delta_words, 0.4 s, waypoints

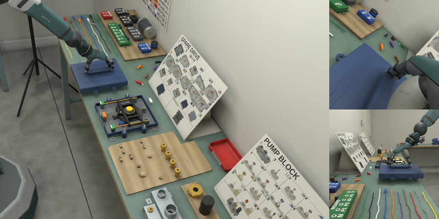R -192 1041 1395, 0 100 6, 91 -2 41, 96, tips 15 -13 122, 21 109 123, 4 108 124. Base. Camera 1109, 8 67 74, 99 -12 0

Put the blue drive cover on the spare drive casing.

R left 25 up 39 near 148 cw 12 close 4t501531504i499479505m500490501 B500500500
